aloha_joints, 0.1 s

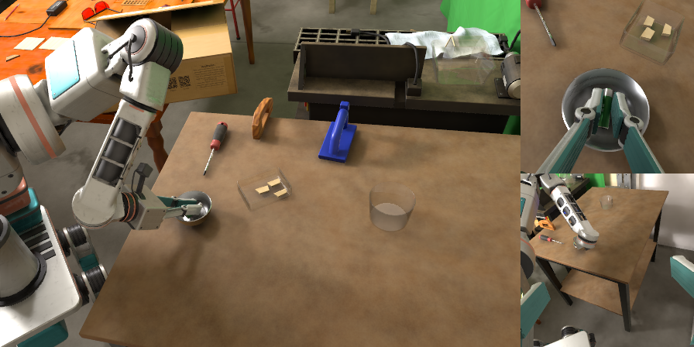R joints 104 39 -22 125 -99 101 -11, 389 -96 1274, 23 86 -46, 97 -24 5, 144. L joints -30 134 24 138 -138 122 131, 380 507 871, -11 76 -64, 99 14 0, 13. Torso joints 179. Camera 1114 321 1712, -62 33 -71, 54 84 -8
[-0.519, 2.337, 0.416, 2.404, -2.402, 2.134, 2.282, 0.09, 1.824, 0.686, -0.379, 2.176, -1.731, 1.764, -0.187, 1.00, 0.179]

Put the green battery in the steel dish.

[-0.518, 2.334, 0.415, 2.405, -2.404, 2.133, 2.285, 0.16, 1.822, 0.686, -0.379, 2.176, -1.731, 1.764, -0.188, 1.00, 0.179]
